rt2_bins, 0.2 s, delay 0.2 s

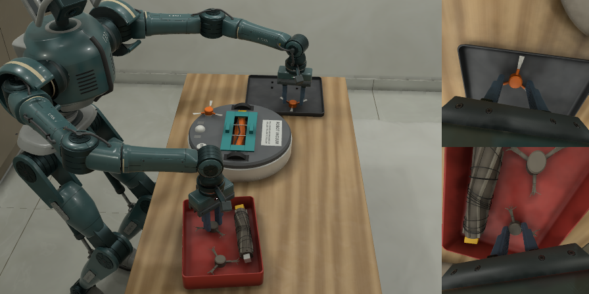R 602 -233 29, 0 0 -100, -45 -89 0, 26. L 606 401 27, 0 0 -100, -98 -22 0, 46. Base. Camera 1050 -1088 1036, -35 71 -62, 91 42 -3

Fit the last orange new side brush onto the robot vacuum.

0 128 128 128 128 128 128 148 128 128 128 128 128 128 255 128 128 128
